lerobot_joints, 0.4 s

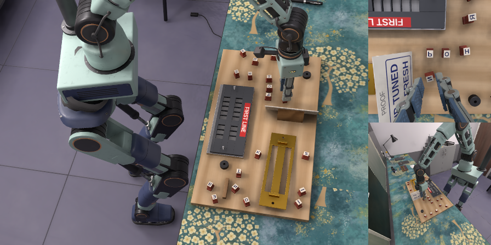R joints 3 42 -11 99 12 41 -22, 534 -102 72, 0 1 -100, -2 100 1, 26. Torso joints 324. Camera 319 -952 1270, -6 54 -84, 99 -5 -11
{"j1.pos": 3.2, "j2.pos": 41.6, "j3.pos": -11.2, "j4.pos": 98.9, "j5.pos": 12.1, "j6.pos": 40.6, "j7.pos": -21.8, "grip.pos": 19, "t1.pos": 324.2}

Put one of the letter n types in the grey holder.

{"j1.pos": 3.4, "j2.pos": 41.8, "j3.pos": -11.1, "j4.pos": 99.1, "j5.pos": 12.3, "j6.pos": 40.0, "j7.pos": -21.9, "grip.pos": 19, "t1.pos": 324.2}
